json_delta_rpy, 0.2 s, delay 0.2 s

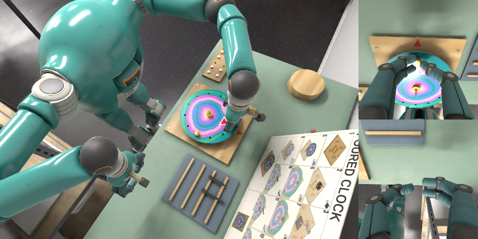R 383 -320 972, 1 1 -100, 0 -100 -1, 15, tips 0 -16 129, 12 15 130, -12 16 130. L 574 -16 918, 1 1 -100, -9 -100 -1, 7, tips 0 13 146, 12 -12 147, -12 -12 147. Base. Camera 605 -329 1594, -27 33 -90, 88 46 -10

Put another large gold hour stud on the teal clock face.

{"left": {"position": {"x": 0.0, "y": 0.0, "z": -3.2}, "grip": 0.00}}
